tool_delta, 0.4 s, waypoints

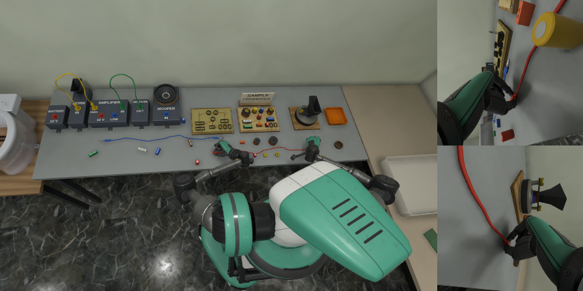R 694 1190 574, 67 74 7, -7 -2 100, 0, tips 14 35 124, 16 57 126, 7 44 72, -10 40 64, -21 39 57. L 106 1189 516, -67 75 -3, 8 3 -100, 1, tips 14 -34 124, 16 -57 126, 6 -44 73, -10 -40 65, -21 -39 59. Base. Camera 2003, 9 90 42, 99 -10 0

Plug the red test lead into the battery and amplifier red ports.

R501499501500500500499t503517494i503481492m500500496r500500496l501500497 L500500500500500500499t501491497i501509497m500500496r500500496l501499496 B500500500
